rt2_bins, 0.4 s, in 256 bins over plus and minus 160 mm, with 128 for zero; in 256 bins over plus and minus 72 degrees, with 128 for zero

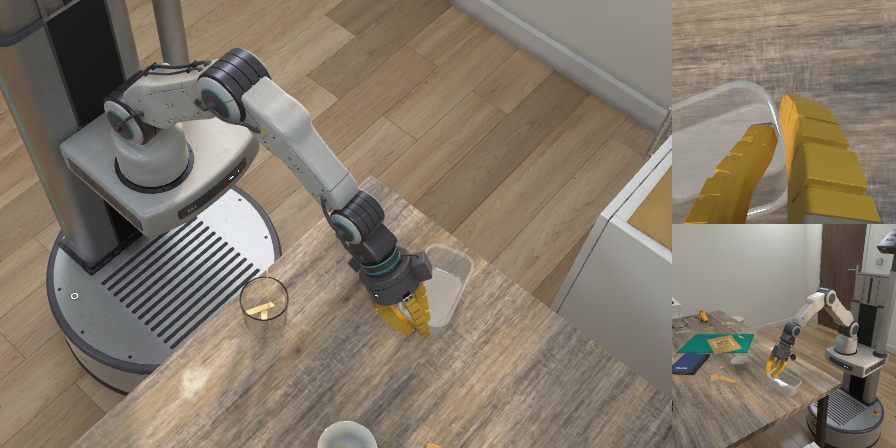R 682 42 48, 59 4 -81, 18 -98 8, 9. Camera 963 -541 1352, -34 41 -85, 74 67 4

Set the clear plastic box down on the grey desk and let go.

0 129 125 123 128 128 127 251
